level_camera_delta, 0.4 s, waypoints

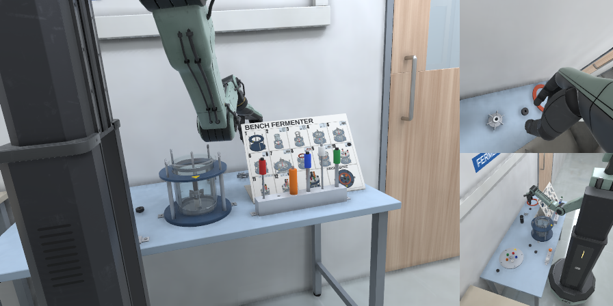R 61 262 1242, 0 100 -1, 66 1 75, 20, tips 19 29 148, 20 84 150, 8 53 90, -13 48 79. Base. Camera 439, -2 24 97, 100 8 0

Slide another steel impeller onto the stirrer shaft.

R472588523501504499501t500500500i500500500m500500500r500500499 B500500500
